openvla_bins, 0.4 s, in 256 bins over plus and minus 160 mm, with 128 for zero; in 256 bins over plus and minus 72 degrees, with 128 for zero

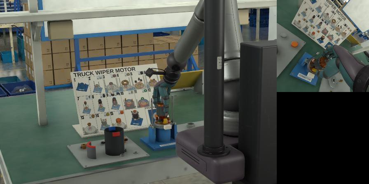R 93 61 1867, 3 97 25, -37 -22 90, 62, tips 15 8 124, 21 84 125, 4 85 125, -13 83 122, -28 85 110. Base. Camera 662, -3 -97 -24

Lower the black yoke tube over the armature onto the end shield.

118 103 116 128 128 128 255 128 114 128 128 142 128 128 142 128 128 142 128 128 140 123 128 128 128
